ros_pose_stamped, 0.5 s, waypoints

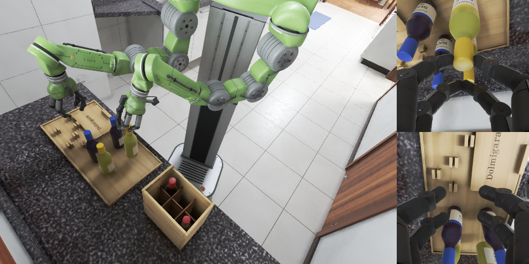R 464 -479 203, 0 0 -100, -96 28 0, 38, tips 19 -27 146, 18 27 147, -18 27 147, -18 -27 147. L 476 -230 251, 30 -27 -91, 66 76 0, 18, tips 18 17 146, 18 -17 146, -18 -6 145, -18 4 146. Base. Camera 890 113 874, -63 -11 -77, -34 93 15
right_pose: {position: {x: 0.4636, y: -0.4795, z: 0.2034}, orientation: {x: 0.601, y: -0.799, z: -0.002, w: 0.001}}
right_gripper: {position: 0.0378}
right_thumb: {thumb_x: 0.0187, thumb_y: -0.0268, thumb_z: 0.1464}
right_index: {index_x: 0.0184, index_y: 0.0270, index_z: 0.1466}
right_middle: {middle_x: -0.0184, middle_y: 0.0265, middle_z: 0.1470}
right_ring: {ring_x: -0.0184, ring_y: -0.0269, ring_z: 0.1465}
left_pose: {position: {x: 0.4758, y: -0.2300, z: 0.2511}, orientation: {x: 0.342, y: 0.917, z: -0.073, w: 0.193}}
left_gripper: {position: 0.0178}
left_thumb: {thumb_x: 0.0183, thumb_y: 0.0171, thumb_z: 0.1459}
left_index: {index_x: 0.0184, index_y: -0.0167, index_z: 0.1460}
left_middle: {middle_x: -0.0184, middle_y: -0.0056, middle_z: 0.1453}
left_ring: {ring_x: -0.0184, ring_y: 0.0039, ring_z: 0.1456}
base: {forward: 0.0000, left: 0.0000, turn_left: 0.000}

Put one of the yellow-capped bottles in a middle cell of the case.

right_pose: {position: {x: 0.4632, y: -0.4786, z: 0.2039}, orientation: {x: 0.601, y: -0.799, z: -0.001, w: 0.001}}
right_gripper: {position: 0.0379}
right_thumb: {thumb_x: 0.0187, thumb_y: -0.0266, thumb_z: 0.1468}
right_index: {index_x: 0.0184, index_y: 0.0271, index_z: 0.1465}
right_middle: {middle_x: -0.0184, middle_y: 0.0267, middle_z: 0.1470}
right_ring: {ring_x: -0.0184, ring_y: -0.0272, ring_z: 0.1467}
left_pose: {position: {x: 0.5275, y: -0.0995, z: 0.3957}, orientation: {x: 0.309, y: 0.928, z: -0.066, w: 0.199}}
left_gripper: {position: 0.0031}
left_thumb: {thumb_x: 0.0182, thumb_y: -0.0065, thumb_z: 0.1343}
left_index: {index_x: 0.0184, index_y: 0.0173, index_z: 0.1279}
left_middle: {middle_x: -0.0184, middle_y: 0.0255, middle_z: 0.1250}
left_ring: {ring_x: -0.0184, ring_y: -0.0279, ring_z: 0.1238}
